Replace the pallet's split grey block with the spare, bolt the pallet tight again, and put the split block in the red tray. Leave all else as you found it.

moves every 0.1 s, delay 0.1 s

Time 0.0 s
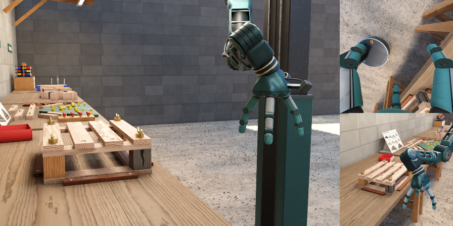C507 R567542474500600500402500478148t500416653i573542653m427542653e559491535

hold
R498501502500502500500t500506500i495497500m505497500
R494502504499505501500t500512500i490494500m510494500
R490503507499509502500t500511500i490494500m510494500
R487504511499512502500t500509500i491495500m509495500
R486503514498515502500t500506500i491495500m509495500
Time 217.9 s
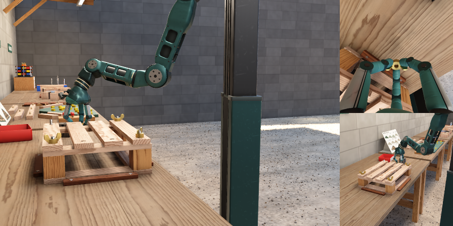C507 R413557601499600500585500553018t500483651i515508651m485509651e492509597

R486460468499498499500
R483470460499497499500
R481478455500497500500
R481486452500497500500
R481492453500497500500
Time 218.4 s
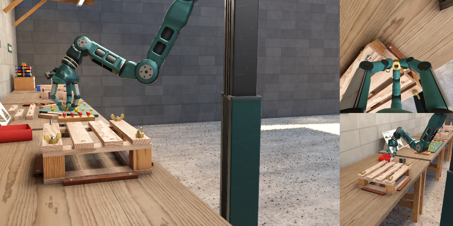C507 R405538582500600500582500557018t500483651i515508651m485509651e481505591

R484497461
R488499471499498500500
R494500485
hold
R500500500
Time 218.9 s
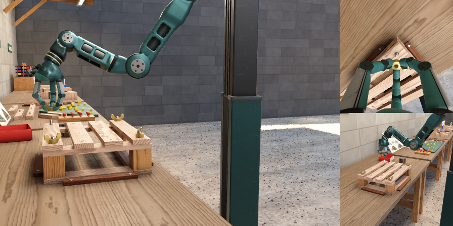C507 R398536564500600500580500560018t500483651i515508651m485509651e473500584

hold
hold
R498507502
R497514504
R498517503
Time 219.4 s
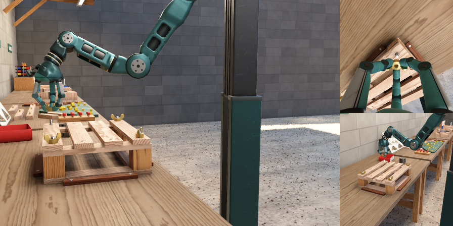C507 R397537564500600499580500560018t500483651i515508651m485509651e474500584

R499515501
R500513500
R501511500
hold
R500502500
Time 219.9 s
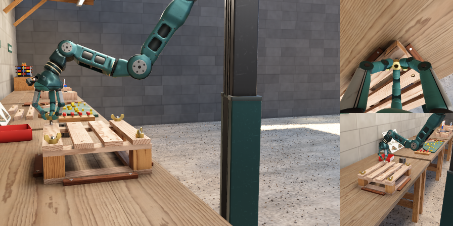C507 R397544565500600499580500560018t500483651i515508651m485509651e475501584

R500500500501500501500
hold
Ri487494494
R500500500t500506498i490495496m510494495
R499502500t500502499i497498498m504498498
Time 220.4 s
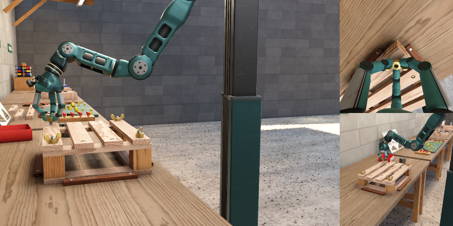C507 R397545565499600500580500560018t500483651i515508651m485509651e475501584

R499505500t500499500i500500499m499500500
Rt500499500i501501500
Rt500498500i501501500m499501500
Rt500497500i502501500m498501500
R500499500t500494500i506503500m495503500
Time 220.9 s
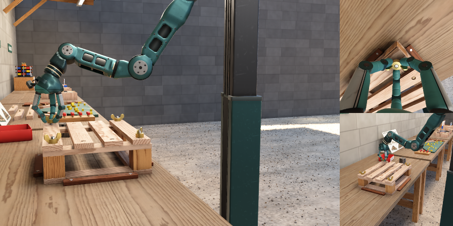C507 R397546565499600500580500560022t500481651i517510652m483510652e476501584

R500491500t500488500i511506500m490506500
R502482500t500484501i515508501m486508501
R510482501
R520489501
R524497501
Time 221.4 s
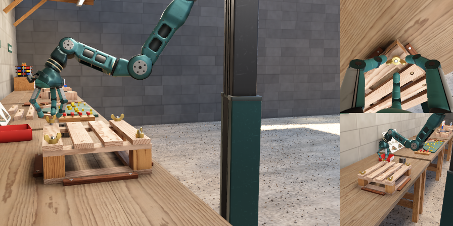C507 R398541565499600500580501560054t500464652i530517652m470517653e476502584

R523504501500500499500t500499500
R514510500
R503513499
R492510498
R485504499
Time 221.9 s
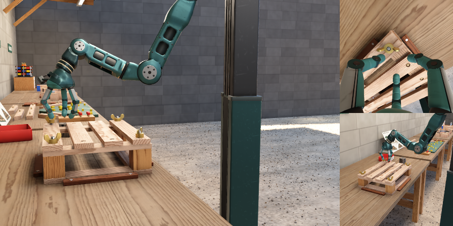C507 R407543566500600500580500560059t500462652i533519653m467519653e483506585

R480500508
R479500519
R492500528t500498501
R509500529
R525501517
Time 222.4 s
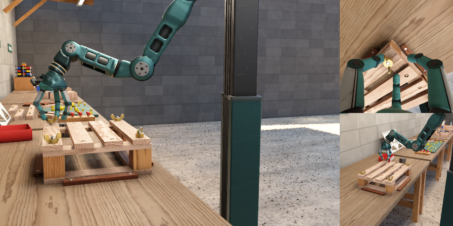C507 R399544571500600500580500560060t500461653i533519653m467519653e477503587

R531501501
R525500482t500504499
R511500470
R491501470t500503499
R475501480
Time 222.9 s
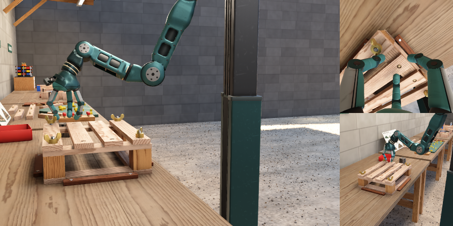C507 R410544570500600500580500560059t500463652i533519653m467519653e487507587

R469501499t500498500
R473500517
R490500529t500496501
R508500531
R525500519
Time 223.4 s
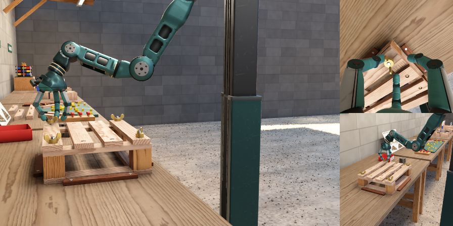C507 R399545571500600500580500560060t500462652i533519653m467519653e477502587

R531500502
R525501483
R513501471t500504499
R493500470
R477500478t500501500
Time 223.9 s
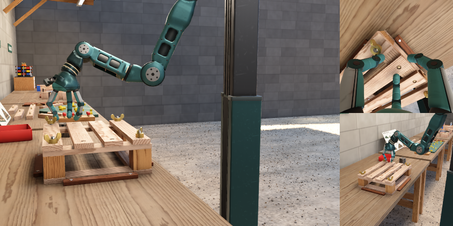C507 R410545571500600500580500560059t500462652i533519653m467519653e487507587

R469500497
R473501515t500497501
R488500528
R506500531t500497501
R523500520t500499500
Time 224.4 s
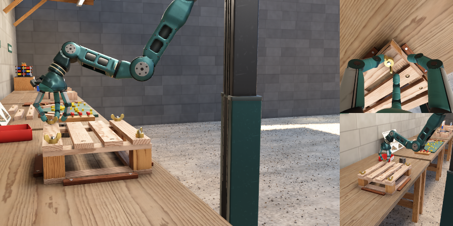C507 R399545571500600500580500560060t500461653i533519653m467519653e477503587

R531500505
R526501485t500503499
R514501471t500504499
R495501469t500504499
R478501477
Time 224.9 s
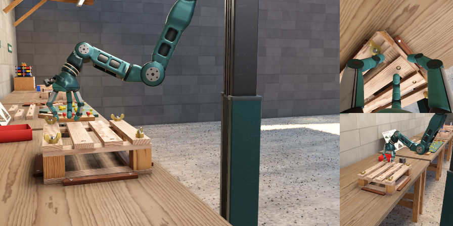C507 R410545571500600500580500560059t500462652i533519653m467519653e487507587

R470500495
R472500513t500497501
R486500526t500496501
R503500531
R521500522t500499500
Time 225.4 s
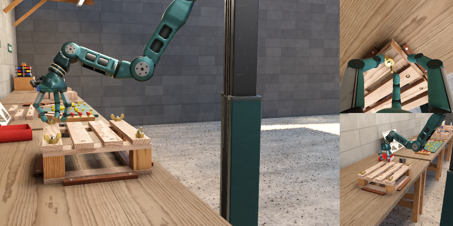C507 R399545570500600500580500560059t500462652i533519653m467519653e477503587

R531500507
R528501487
R516501473t500504500
R497501470t500503500
R481500475t500501500
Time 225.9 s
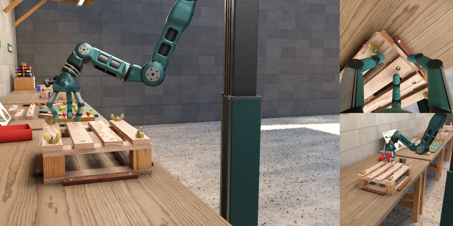C507 R410546571500600500580500560060t500462652i533519653m467519653e487507587

R478500487
R484500498
R492500503t500497500
Rt500497500
hold
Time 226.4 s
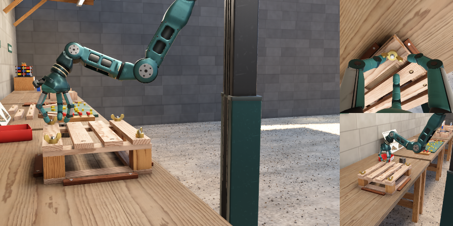C507 R403546565500600500580500560058t500464652i533519653m467519653e480504585

Rt500497501
R498500500500499500500t500501501i497499500m503498500
R496500500500492500500t500504500i496497500m505497500
R494501500500485500500t500505500
R493501500500482500500t500505500i496497500m505497500
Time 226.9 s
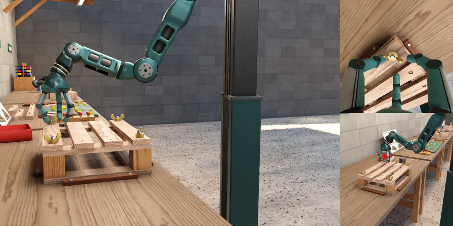C507 R402546565500600500577500564055t500464653i531518653m469518653e479504585

R494501500500481500500t500505500i496497500m505497500
R495501500500480500500t500505500i496497500m505497500
R495502499499480500500t500505500i496497500m505497500
R495502499499481500500t500505500i496497500m505497500
R495502500500481500500t500505500i496497500m505497500
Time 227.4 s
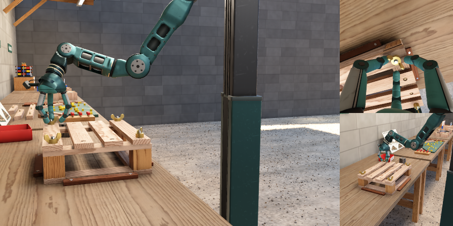C507 R399546565500600500550500587039t500472652i525514653m477513653e473500586

R496503500500481500500t500505500i496497500m505497500
R497502500500482500500t500505500i496497500m505497500
R498501500500489500500t500505500i495497500m505497500
R499500500500496500500t500505500i495497500m505497500
Rt500505500i495497500m501499499
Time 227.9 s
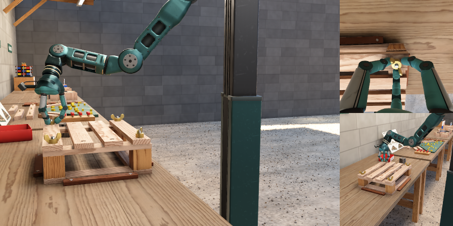C507 R397547565499600500521500598024t500480652i518511653m484509653e467495587

Rt500505500i499500500
Rt500505498i493496497m508495496
R500501500500502500500t500508495i488493493m514492493
R500501501500509500500t500509495i487492493m515491493
R500500501500517500500m514492493
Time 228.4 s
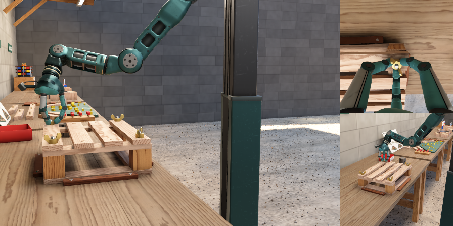C507 R397547565499600500521500598019t500483653i516509653m485509653e467495587

R500500500500522500500m513493494
R500500500500524500500
R500500500500525500500
R500500500500525500500
R500500500500523500500t500510495i486492493m514492493
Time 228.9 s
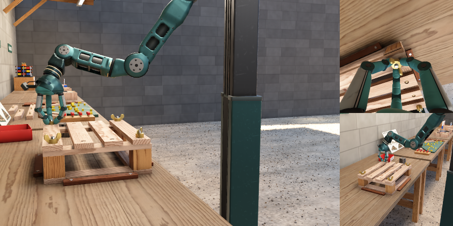C507 R397548565500600500557500583018t500483652i516509653m486508653e472499586

R500500500500521500500t500512494i485491491m515491491
R499500500500518501500t500513493i483491490m516491490
R499500500500515501500m516491491
R499499501500509500500i484491491
hold
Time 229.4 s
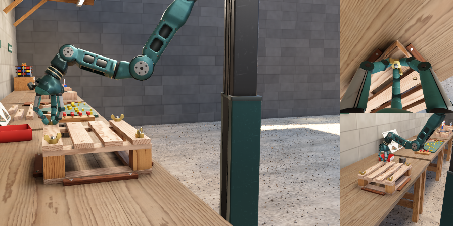C507 R397548565500600500583501556018t500482652i515509652m487508652e476502584

hold
Rt500510496i488493494m512493494
Rt500503499i496497498m504498498
Rt500499500i501500500m499500500
Rt500499500
R499499501t500498500i501501500m499501500
R499498501t500498500i502501500m498501500
R499490501t500494499i505503499m494504499
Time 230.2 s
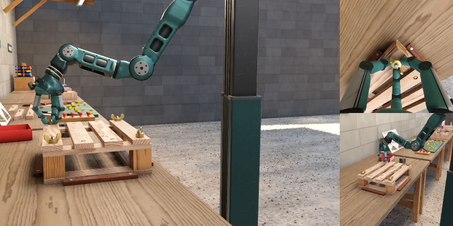C507 R397547565500600500584500555023t500480653i518510653m484509653e476502584

R499481501t500487499i509505499m489507499
R500477500t500481499i513507500m485508500
R501479500t500479499i515509500m484509500
R501487500t500484500i516509500m484509500
R500496500t500493501i511506500
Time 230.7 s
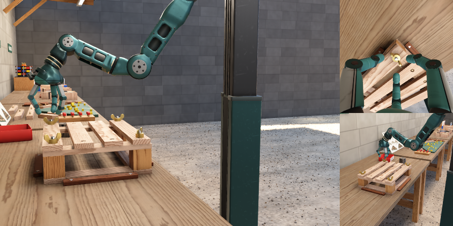C507 R397538565499600500584501555062t500457652i532519652m468519652e475501584

hold
hold
hold
B501500494
B503500484
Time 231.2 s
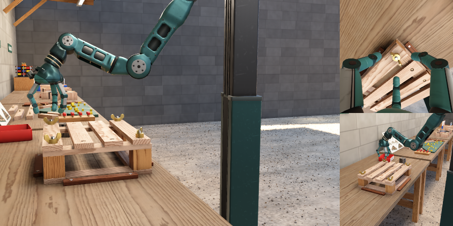C507 R397538565500600500584500555078t500453653i541523652m459524652e474500584

R500500500 B504500472
R499500501 B506500462
B507500453
R499500502 B509500444
B510499437
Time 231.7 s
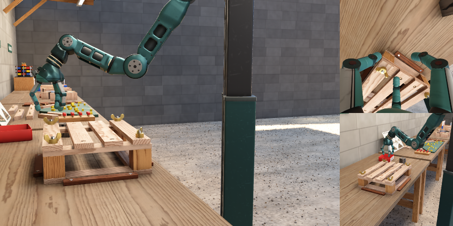C507 R392537585500600500590500543078t500453653i541523652m459524652e471500592

R500500501 B511499430
B511499427
B511499424
R501500501 B511499422
B511499422
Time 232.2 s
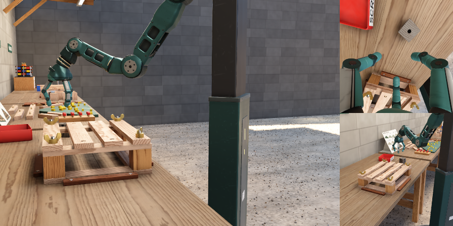C507 R390538627500600500599500517078t500453653i541523652m459524652e468500611

B511499424
B510499428
B509499434
R500500499 B508499441
B507499449
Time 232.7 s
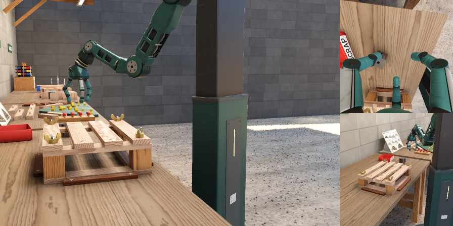C507 R399538667500600500599500490078t500453653i541523652m459524652e470500631

B506499458
B504499468
R499500499 B502499480
hold
R499499498 B502499503
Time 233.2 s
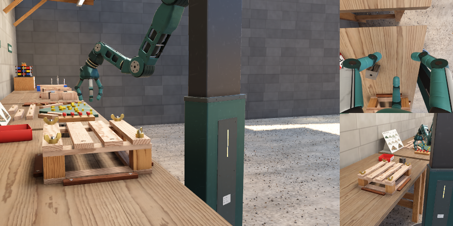C507 R406538683500600500598500478078t500453653i541523652m459524652e473500640

R500499498 B505499514
B509500528
R498501500 B513500541
B516500552
B519501563
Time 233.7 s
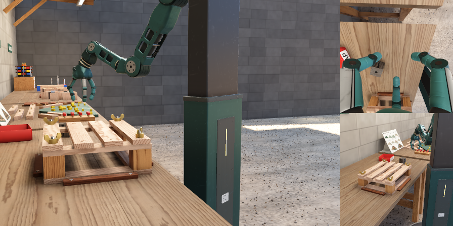C507 R397537676500600500599500486078t500453653i541523652m459524652e468500639

R499500499 B522501573
B524502580
B525502586
R499501499 B526502589
B527503589
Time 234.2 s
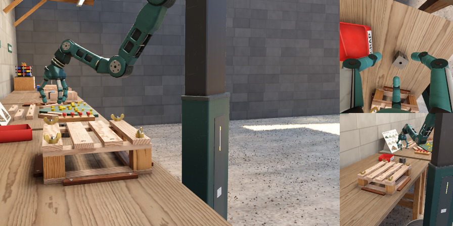C507 R372537649500600500599500511078t500453653i541523652m459524652e451500632

B527503590
B527503586
B525503580
B523503574
B521502566
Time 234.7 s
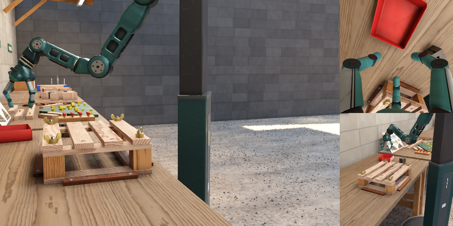C507 R352538610500600500592500539078t500453653i541523652m459524652e433500617

R501499501 B518502556
B515502546
B511502534
R501499501 B508501520
B504501508
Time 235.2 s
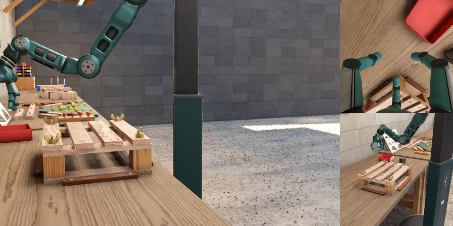C507 R347538585500600500584500555078t500453653i541523652m459524652e424500605

R501499502
hold
hold
hold
hold
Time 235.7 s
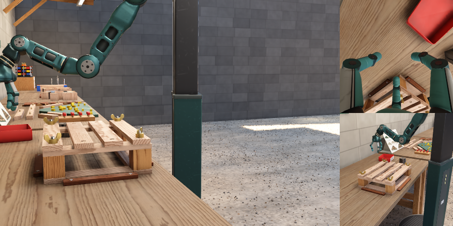C507 R346537585500600500583500555078t500453653i541523652m459524652e423500604

R505496508 B500500500
R513492519500501500500
R522492532
R528494541500502500500
R530497545
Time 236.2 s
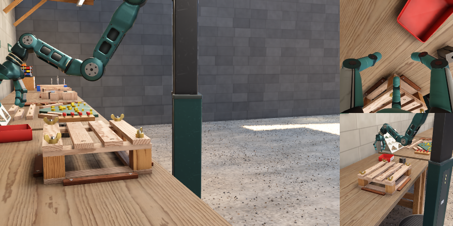C507 R353535595499600500584501554078t500453653i541523652m459524652e427503608

R530499545500502499500
R530500545501502499500
R531500545501502499500
R531500545500502499500
R530500545500502499500
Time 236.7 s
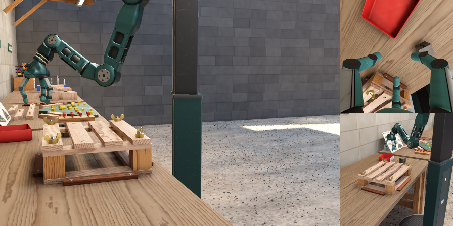C507 R369534619500600500586501551078t500453653i541523652m459524652e440509616

R530500545501502500500
R529500543501502500500
R524500536
R518500526500501499500
R509500514
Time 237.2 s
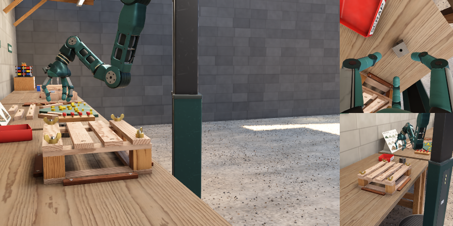C507 R384534641499600500587501549078t500453653i541523652m459524652e449511622

hold
hold
hold
hold
hold
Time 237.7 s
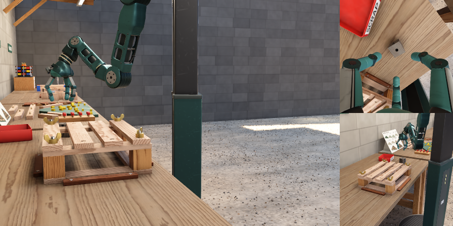C507 R385534643500600500588500548078t500453653i541523652m459524652e449511623

R500502500
R500509500e500509500
R500517500e500518500
R500523500e500522500
R500525500e501522499
R500524500e501522499
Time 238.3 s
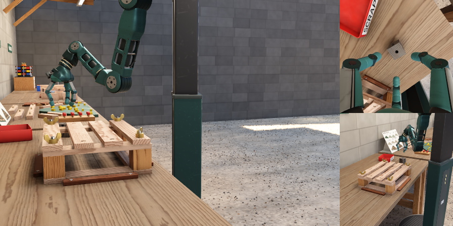C507 R385541643500600500588500548078t500453653i541523652m459524652e450517623

R500519500e499521500
R500511500e497516501
hold
hold
hold
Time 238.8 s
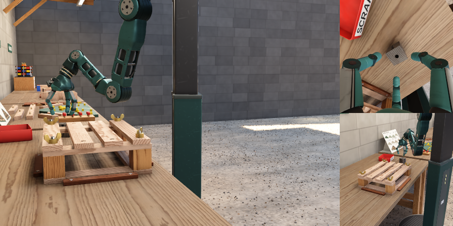C507 R385549643500600500588500548078t500453653i541523652m459524652e449526623

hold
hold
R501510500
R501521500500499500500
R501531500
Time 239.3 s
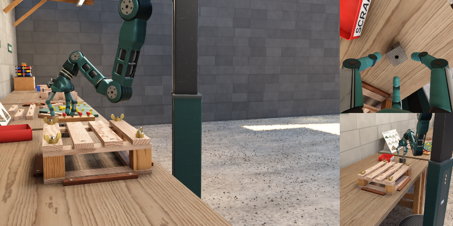C507 R386552643500600500588500548078t500453653i541523652m459524652e450526623

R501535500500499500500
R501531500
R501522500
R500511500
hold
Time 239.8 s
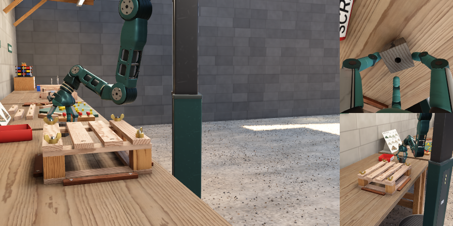C507 R386566643500600500587500549078t500453653i541524652m459524652e455528620

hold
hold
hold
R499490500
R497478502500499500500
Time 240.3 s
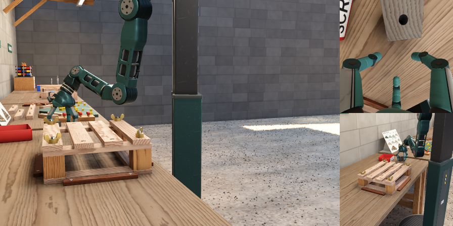C507 R386566643500600500587500549078t500453653i541524652m459524652e456528619

R490468507501498500500
R482465513500497500500
R473471519500494499500
R468481524500493499500
R471489521500494500500
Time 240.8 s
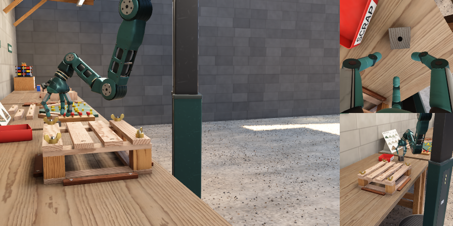C507 R377551649500600500583499555078t500453653i541524652m459524652e444524627

R479495516500496500500
R490499508
R498499502500499501500
hold
hold
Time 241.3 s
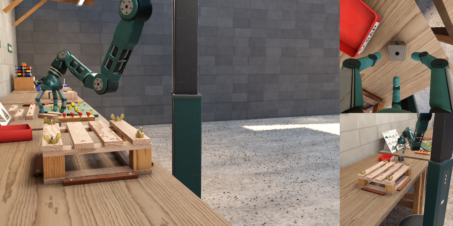C507 R370549655500600500580500560078t500453653i541524652m459524652e434518633

hold
R498513502
R496525503
R496529503
R496525503
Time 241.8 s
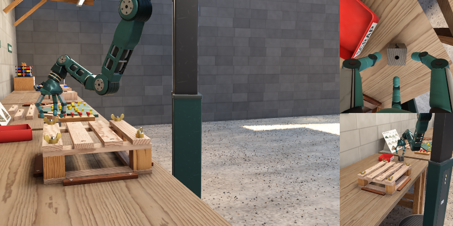C507 R369556656500600500580500560078t500453653i541524652m459524652e435519633

R498516502
hold
hold
hold
R500501500
R500504500
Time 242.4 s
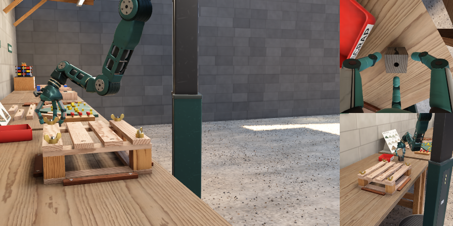C507 R368561656500600500580500560078t500453653i541524652m459524652e436519633

R500505500
R500506500
R500506500
R500506500
R500505500
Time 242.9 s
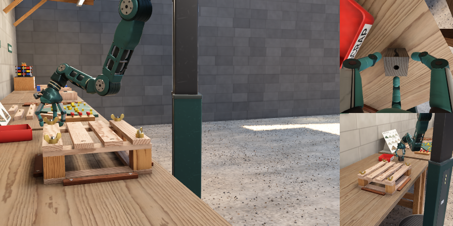C507 R368564657500600500580500560078t500453653i541524652m459524652e436520632

R500506500
R500506500
R500504500
hold
hold
